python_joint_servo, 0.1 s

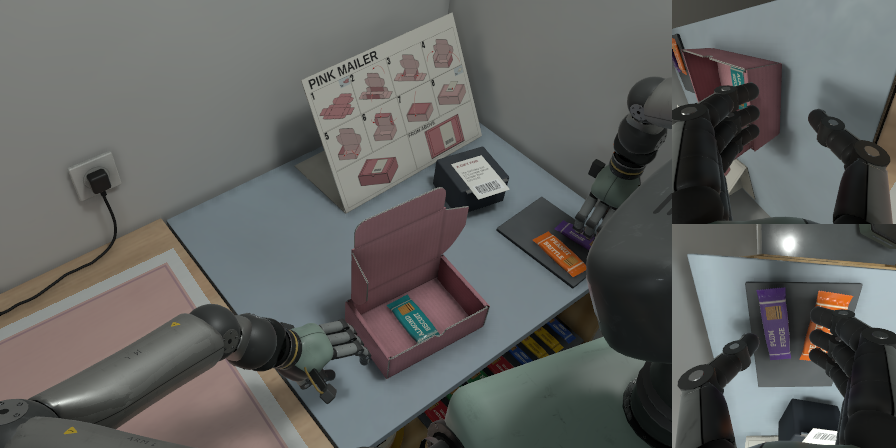R joints 97 52 -125 70 -64 15 -4, 571 -474 84, -1 3 -100, -42 91 3, 49, tips 0 -34 145, 23 33 147, 0 33 147, -23 33 147. L joints 79 59 -109 116 -31 3 58, 456 113 87, 10 -63 -77, -10 76 -64, 47, tips 0 33 145, 23 -32 147, 0 -31 147, -23 -32 147. Torso joints 779. Base. Camera -78 323 1059, 63 -23 -74, -35 -94 0
right.servo_j([1.702, 0.907, -2.175, 1.227, -1.115, 0.266, -0.078])
right.gripper.move(0.049)
right.move_thumb(0.000, -0.034, 0.145)
right.move_index(0.023, 0.033, 0.147)
right.move_middle(0.000, 0.033, 0.147)
right.move_ring(-0.023, 0.033, 0.147)
left.servo_j([1.385, 1.029, -1.909, 2.020, -0.541, 0.048, 1.005])
left.gripper.move(0.047)
left.move_thumb(0.000, 0.033, 0.145)
left.move_index(0.023, -0.032, 0.147)
left.move_middle(0.000, -0.031, 0.147)
left.move_ring(-0.023, -0.032, 0.147)
torso.move(0.779)
base.move(0.000, 0.000, 0.000)

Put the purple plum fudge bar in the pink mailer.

right.servo_j([1.686, 0.909, -2.162, 1.196, -1.121, 0.264, -0.107])
right.move_index(0.023, 0.032, 0.147)
right.move_middle(0.000, 0.032, 0.147)
left.servo_j([1.384, 1.028, -1.909, 2.018, -0.540, 0.049, 1.004])
left.gripper.move(0.048)
left.move_thumb(0.000, 0.034, 0.145)
